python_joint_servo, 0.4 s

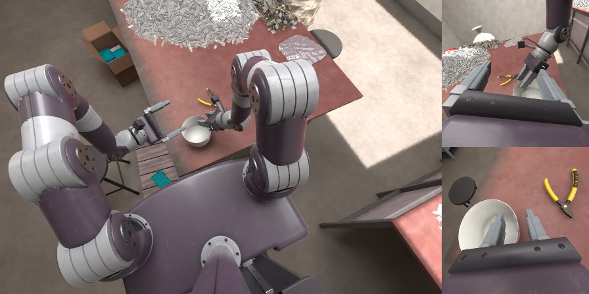R joints 12 32 82 68 137 49 6, 436 -150 66, 63 39 -67, 45 -89 -10, 44. L joints -2 58 19 113 -73 -82 145, 402 -33 228, 23 -96 -17, -89 -14 -43, 94. Torso joints 768. Camera -5 -24 878, 33 -15 -93, -42 -91 0
right.servo_j([0.206, 0.557, 1.439, 1.179, 2.396, 0.860, 0.108])
right.gripper.move(0.044)
left.servo_j([-0.028, 1.004, 0.325, 1.969, -1.281, -1.439, 2.539])
left.gripper.move(0.094)
torso.move(0.768)

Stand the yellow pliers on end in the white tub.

right.servo_j([0.209, 0.392, 1.373, 1.283, 2.383, 0.775, 0.180])
right.gripper.move(0.064)
left.servo_j([-0.029, 1.005, 0.324, 1.967, -1.281, -1.438, 2.541])
